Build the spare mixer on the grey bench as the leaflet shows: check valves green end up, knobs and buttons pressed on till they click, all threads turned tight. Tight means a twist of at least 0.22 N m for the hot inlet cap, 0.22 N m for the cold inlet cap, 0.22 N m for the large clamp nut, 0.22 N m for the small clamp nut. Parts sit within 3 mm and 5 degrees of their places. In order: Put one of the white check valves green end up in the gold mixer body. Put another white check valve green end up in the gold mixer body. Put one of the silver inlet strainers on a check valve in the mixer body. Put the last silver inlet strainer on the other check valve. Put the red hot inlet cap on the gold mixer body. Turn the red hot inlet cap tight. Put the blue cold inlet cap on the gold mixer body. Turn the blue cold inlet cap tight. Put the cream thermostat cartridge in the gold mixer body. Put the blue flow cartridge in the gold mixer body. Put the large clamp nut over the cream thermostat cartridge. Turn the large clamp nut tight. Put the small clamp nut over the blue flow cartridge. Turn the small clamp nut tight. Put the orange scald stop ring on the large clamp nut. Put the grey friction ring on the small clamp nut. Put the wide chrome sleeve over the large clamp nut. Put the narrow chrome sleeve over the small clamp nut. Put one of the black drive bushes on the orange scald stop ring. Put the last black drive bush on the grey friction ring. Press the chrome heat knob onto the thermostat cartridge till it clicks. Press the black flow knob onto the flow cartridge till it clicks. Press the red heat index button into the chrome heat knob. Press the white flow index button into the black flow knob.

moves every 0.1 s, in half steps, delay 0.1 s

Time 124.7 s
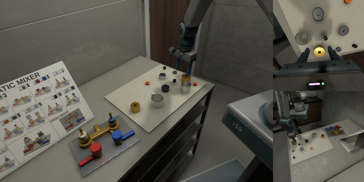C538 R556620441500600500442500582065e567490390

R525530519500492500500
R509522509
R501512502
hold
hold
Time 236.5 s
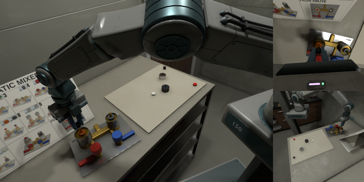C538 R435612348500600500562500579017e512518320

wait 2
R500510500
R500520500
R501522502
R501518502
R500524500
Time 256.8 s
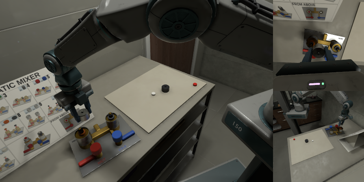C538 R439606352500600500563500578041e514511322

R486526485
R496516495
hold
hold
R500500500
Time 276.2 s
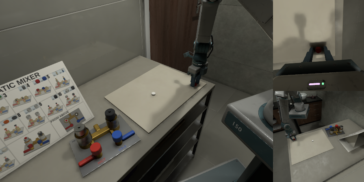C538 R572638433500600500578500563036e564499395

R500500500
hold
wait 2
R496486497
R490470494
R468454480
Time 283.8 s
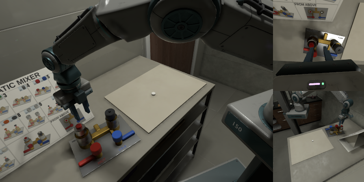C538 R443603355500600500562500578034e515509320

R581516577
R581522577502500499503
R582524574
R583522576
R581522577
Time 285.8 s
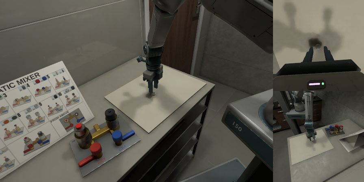C538 R512631419500600500563500578037e531502368

R500504500
hold
R500500500
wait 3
R499508498
R498516496
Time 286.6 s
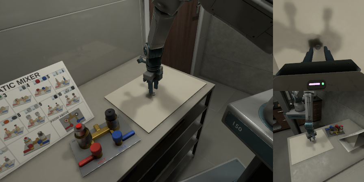C538 R512632419500600500563500578037e531503368

R499522498
R499522498
R500518500
R500510500
R500504500
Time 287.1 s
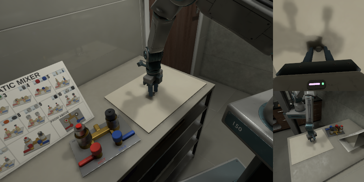C538 R511637419500600500563500578037e530507370

hold
R500500500500500500463
hold
hold
hold
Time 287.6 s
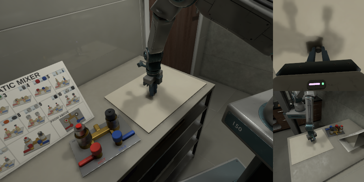C538 R511638419500600500563500578020e530507370

hold
hold
R499486498
R495470494
R480452476
R464442457
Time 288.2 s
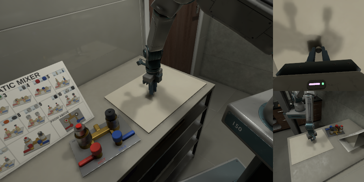C538 R511634418500600500563500578021e530505369

R447442441
R439448432
R432454426e483480422
R431458424
R429460425
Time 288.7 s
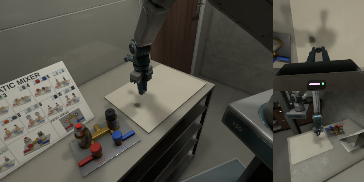C538 R495620401500600500563500578021e528496352

R432462426
R431462424
R431460424
R430462427
R433466430
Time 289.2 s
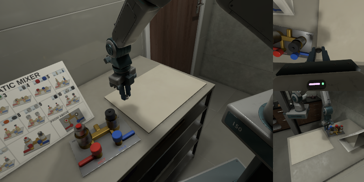C538 R477609382500600500563500578021e526494335

R440474434
R445482440
R459500455
R474514473
R487518486
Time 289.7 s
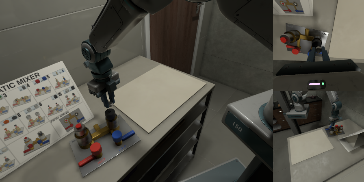C538 R463605367500600500563500578021e523496325

R496512495
R500508500
hold
hold
hold
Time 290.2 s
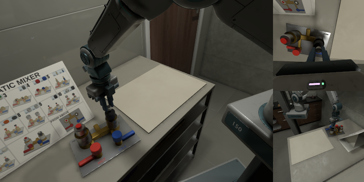C538 R462608366500600500563500578021e522498325

hold
R499508503
R499516503
R499518503
R500514500
R499512498
R499510498
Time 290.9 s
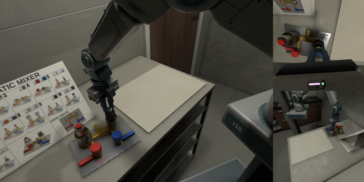C538 R462611366500600500563500578021e521500325

R500508500
hold
hold
R500508500
R500512500
R500516500
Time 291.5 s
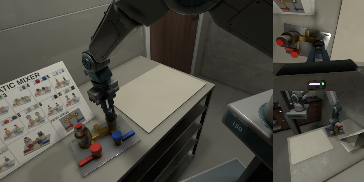C538 R462612366500600500563500578021e520500325

R500520500
hold
hold
R500514500
R500508500e497506493
R501500502
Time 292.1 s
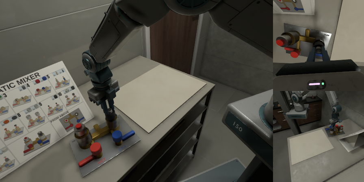C538 R462612366499600500563500578021e520501326

R501494502
hold
hold
R500492500500500500539
hold
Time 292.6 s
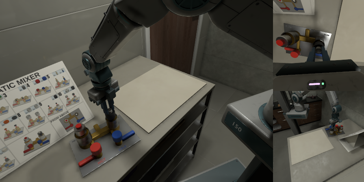C538 R462612366500600500563500578021e520501325

hold
R500502500
R500496500
R501482502
R508462498500500500513
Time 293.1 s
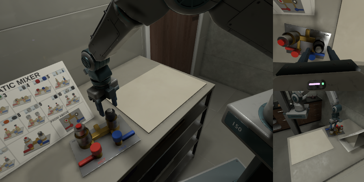C538 R462611366500600500563500578060e521500325

R519442493
R541434487500500500523
R566444480
R581460475499500498513
R584474476
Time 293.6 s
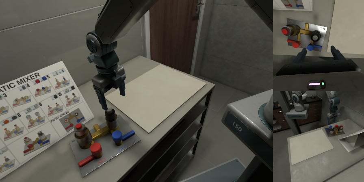C538 R472597363499600500563500578097e529488322

R572484479500500500512
R550490485
R529494491
R512498497501500497500
R502500499
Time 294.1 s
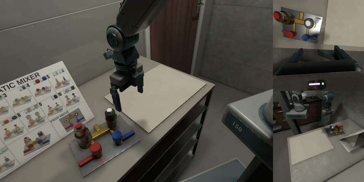C538 R486593359499600500563501578110e541477319

hold
hold
hold
hold
hold
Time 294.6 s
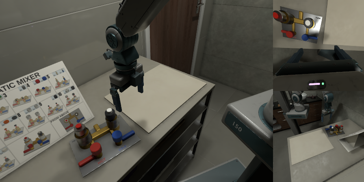C538 R486593359500600500563500578110e541477319

hold
hold
hold
hold
hold
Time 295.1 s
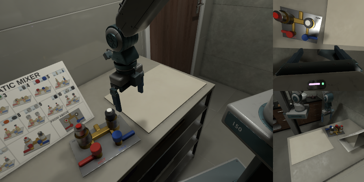C538 R486593359500600500563500578110e541477319

done
